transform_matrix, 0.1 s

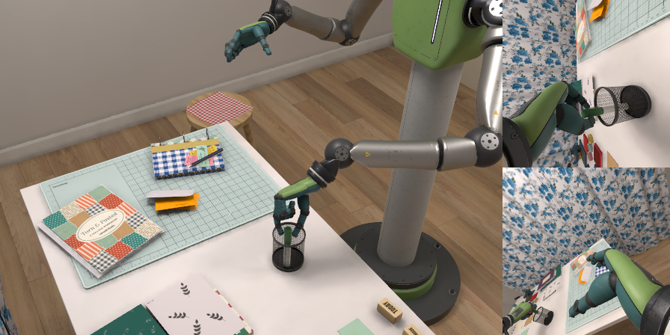R 513 -268 305, 46 84 -28, 87 -49 -2, 96, tips 15 -12 123, 21 106 124, 4 106 125, -13 107 122, -28 104 102. L 711 270 127, 41 50 -77, -77 63 0, 9, tips 15 -30 124, 16 -64 125, 7 -45 63, -10 -43 56, -22 -42 51. Camera 1246 1054 1092, -38 -68 -63, -87 49 -1
right matrix: 0.151 0.874 0.462 0.513 0.236 -0.485 0.842 -0.268 0.960 -0.018 -0.280 0.305; gripper: 0.096; thumb: 0.015 -0.012 0.123; index: 0.021 0.106 0.124; middle: 0.004 0.106 0.125; ring: -0.013 0.107 0.122; little: -0.028 0.104 0.102
left matrix: -0.487 -0.773 0.406 0.711 -0.592 0.634 0.497 0.270 -0.642 0.001 -0.767 0.127; gripper: 0.009; thumb: 0.015 -0.030 0.124; index: 0.016 -0.064 0.125; middle: 0.007 -0.045 0.063; ring: -0.010 -0.043 0.056; little: -0.022 -0.042 0.051

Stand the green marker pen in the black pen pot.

left matrix: -0.487 -0.773 0.406 0.698 -0.592 0.634 0.497 0.258 -0.642 0.002 -0.767 0.149; gripper: 0.022; thumb: 0.015 -0.019 0.124; index: 0.016 -0.075 0.125; middle: 0.007 -0.044 0.069; ring: -0.010 -0.042 0.058; little: -0.022 -0.042 0.054
